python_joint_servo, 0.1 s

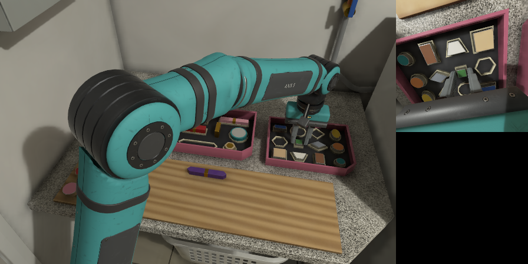R joints 42 15 96 0 69 -36, 607 -488 32, 0 0 -100, 10 99 0, 26. Camera -86 -274 678, 73 10 -68, 11 -99 -2
arm.servo_j([0.730, 0.266, 1.668, 0.001, 1.203, -0.630])
arm.gripper.move(0.026)

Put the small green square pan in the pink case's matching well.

arm.servo_j([0.717, 0.234, 1.659, 0.001, 1.243, -0.617])
